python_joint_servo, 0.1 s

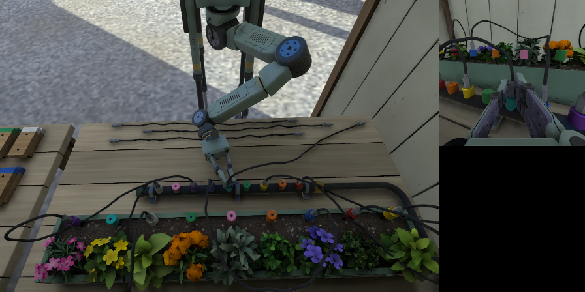R joints -42 104 120 125 0 -98 57, 824 -2 86, 95 32 -1, 32 -95 1, 14. Torso joints 595. Base. Camera 1123 -18 716, -56 -1 -83, 1 100 -2
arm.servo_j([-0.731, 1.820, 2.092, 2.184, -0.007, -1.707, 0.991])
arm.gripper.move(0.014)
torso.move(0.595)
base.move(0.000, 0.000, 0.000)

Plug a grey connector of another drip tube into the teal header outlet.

arm.servo_j([-0.731, 1.819, 2.092, 2.184, -0.006, -1.707, 0.992])
arm.gripper.move(0.024)
